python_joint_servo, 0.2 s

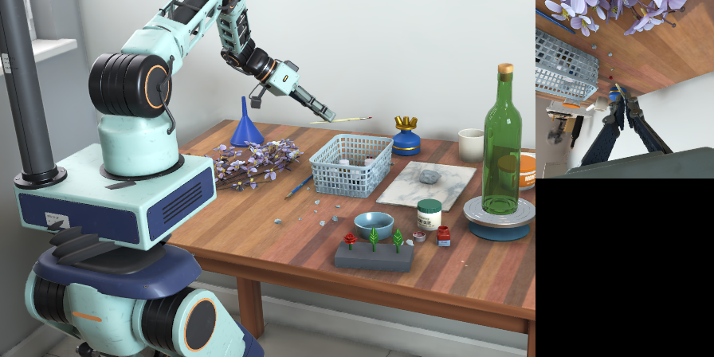R joints -2 68 21 65 98 -62 97, 751 -32 113, 39 -63 -67, 66 70 -28, 4. Torso joints 324. Base. Camera -1011 -832 745, 81 45 -38, 46 -88 -7
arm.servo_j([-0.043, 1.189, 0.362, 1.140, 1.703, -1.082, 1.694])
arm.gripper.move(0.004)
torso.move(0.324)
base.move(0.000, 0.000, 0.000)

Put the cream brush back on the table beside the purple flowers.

arm.servo_j([-0.097, 1.342, 0.342, 0.922, 1.666, -1.041, 1.841])
arm.gripper.move(0.000)
